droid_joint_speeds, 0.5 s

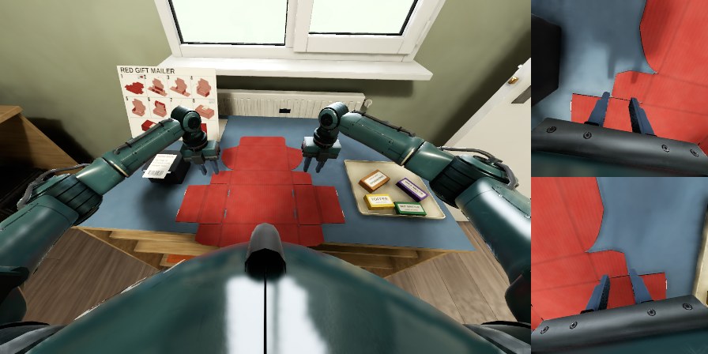R joints 66 31 -72 75 73 -87 42, 542 -169 63, 0 8 -100, 0 -100 -8, 35. L joints 58 32 -59 76 65 -92 36, 539 200 54, -1 -8 -100, 0 -100 8, 35. Torso joints 330. Base. Head 0 50. Camera 107 0 533, 64 0 -77, 0 -100 0

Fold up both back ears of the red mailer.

[-0.03, 0.00, -0.01, -0.02, -0.02, 0.03, -0.01, 0.68, -0.02, -0.01, -0.01, -0.03, -0.01, 0.03, -0.01, 0.68, -0.001, 0.000, 0.000, 0.000, 0.00, 0.00]
